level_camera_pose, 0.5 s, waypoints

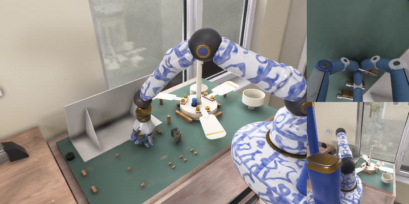R -92 699 796, -7 99 10, -58 -12 80, 9, tips 0 -7 133, 13 8 132, -13 8 132. Base. Camera 733, -4 52 85, 100 8 0
R477675449493599510442488580009t500500500i500500500m500500500 B500500500

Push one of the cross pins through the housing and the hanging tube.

R477675449493599510442488580000t500504495i493496495m508495496 B500499500
